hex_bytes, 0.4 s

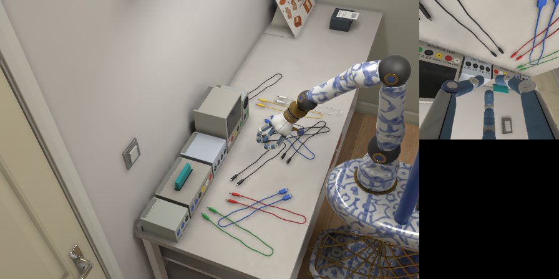R 116 1276 1236, -61 79 0, -34 -27 -90, 25, tips 0 -19 147, 18 11 147, -18 11 147. Base. Camera 2287, -6 71 70, 100 8 0

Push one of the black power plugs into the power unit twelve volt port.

82C68E8577229EC4F3F4780081E7F77CF7DE7F28387E27F2800800800
